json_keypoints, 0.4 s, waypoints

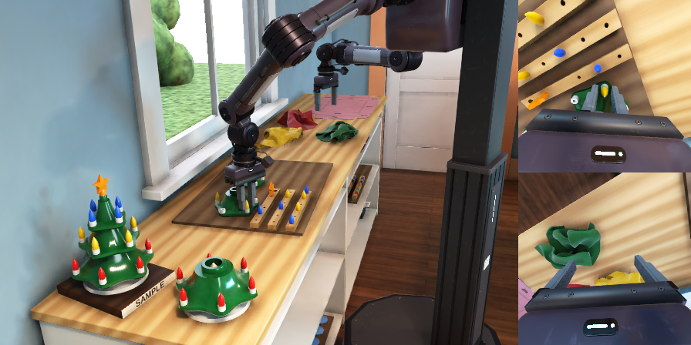R 581 -310 165, 0 0 -100, 0 100 0, 110. L 378 417 49, 0 0 -100, 15 99 0, 24. Base. Camera -494 1368 626, 61 -71 -35, -77 -64 -4
{"right": {"points": [581.5, -310.1, 285.3, 581.3, -375.3, 165.4, 581.3, -245.3, 165.2]}, "left": {"points": [378.1, 416.3, 169.5, 381.5, 438.4, 49.6, 375.0, 395.0, 49.4]}, "base": [0.0, 0.0, 0.000]}

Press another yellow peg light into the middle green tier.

{"right": {"points": [582.0, -310.0, 285.2, 581.8, -375.1, 165.3, 581.8, -245.1, 165.1]}, "left": {"points": [378.5, 416.4, 173.1, 381.8, 438.5, 53.1, 375.4, 395.0, 53.0]}, "base": [0.0, 0.0, 0.001]}
